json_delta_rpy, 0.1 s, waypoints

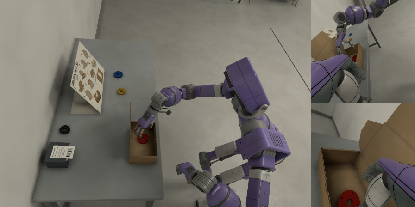R 592 -58 884, 0 0 -100, 73 69 0, 73, tips 15 2 125, 21 90 125, 4 91 126, -12 91 122. L 399 249 963, 0 0 -100, -38 93 1, 41, tips 15 -19 124, 21 -75 125, 4 -75 125, -12 -76 121. Base. Camera 684 690 2054, -11 -63 -77, -99 4 11

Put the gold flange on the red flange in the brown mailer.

{"right": {"position": {"x": -28.5, "y": -8.0, "z": 35.0}, "rotation": {"roll": 0.0, "pitch": 0.2, "yaw": 0.0}, "grip": 0.82, "thumb": {"thumb_x": 0.0, "thumb_y": -3.0, "thumb_z": 0.0}, "index": {"index_x": -0.3, "index_y": 3.1, "index_z": 0.0}, "middle": {"middle_x": 0.0, "middle_y": 2.8, "middle_z": 0.0}, "ring": {"ring_x": 0.0, "ring_y": 3.0, "ring_z": -0.1}}, "left": {"position": {"x": -0.2, "y": -0.1, "z": 0.1}, "rotation": {"roll": -0.1, "pitch": -0.1, "yaw": -0.2}, "thumb": {"thumb_x": 0.0, "thumb_y": -0.5, "thumb_z": 0.0}, "index": {"index_x": 0.0, "index_y": 0.4, "index_z": 0.0}, "middle": {"middle_x": 0.0, "middle_y": 0.3, "middle_z": -0.1}, "ring": {"ring_x": 0.0, "ring_y": 0.7, "ring_z": 0.0}}, "base": {"forward": -0.1, "left": -0.2, "turn_left": 0.0}}
